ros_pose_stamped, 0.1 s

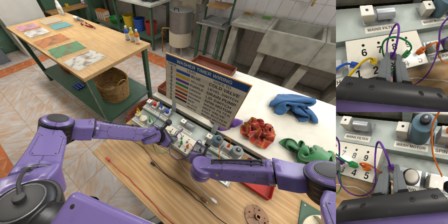R 491 -29 87, 68 3 -73, 5 -100 1, 12. L 533 123 80, 51 -45 -73, -66 -75 0, 12. Base. Camera 124 25 798, 62 21 -76, 32 -95 0
right_pose: {position: {x: 0.4907, y: -0.0286, z: 0.0872}, orientation: {x: -0.930, y: -0.027, z: -0.366, w: 0.007}}
right_gripper: {position: 0.0117}
left_pose: {position: {x: 0.5330, y: 0.1232, z: 0.0804}, orientation: {x: 0.870, y: -0.329, z: 0.344, w: 0.130}}
left_gripper: {position: 0.0117}
base: {forward: 0.0000, left: 0.0000, turn_left: 0.000}

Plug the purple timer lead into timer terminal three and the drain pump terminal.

right_pose: {position: {x: 0.4891, y: -0.0284, z: 0.0821}, orientation: {x: -0.930, y: -0.027, z: -0.366, w: 0.008}}
right_gripper: {position: 0.0000}
left_pose: {position: {x: 0.5341, y: 0.1252, z: 0.0794}, orientation: {x: 0.870, y: -0.329, z: 0.344, w: 0.129}}
left_gripper: {position: 0.0000}
base: {forward: 0.0001, left: 0.0000, turn_left: 0.000}
